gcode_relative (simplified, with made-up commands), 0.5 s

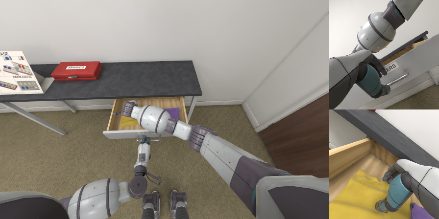R 671 227 692, 3 0 -100, 100 7 3, 71, tips 21 11 153, 30 102 155, 6 102 154. L 388 99 744, 65 -1 -76, -76 -1 -65, 34, tips 21 -31 153, 30 -85 155, 6 -85 154. Base. Head -2 56. Camera 159 -3 1478, 56 -2 -83, -4 -100 0

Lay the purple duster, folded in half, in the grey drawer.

T1 G91 G1 X-0.5 Y0.1 Z8.0 A0.0 B0.0 C0.0 S46.0
T1 M100 (thumb) 0.6 19.3 -1.2
T1 M100 (index) 0.0 -9.7 -1.0
T1 M100 (middle) 0.0 -7.0 -1.2
T2 G91 G1 X0.0 Y0.0 Z0.0 A0.0 B0.0 C0.0 S34.1
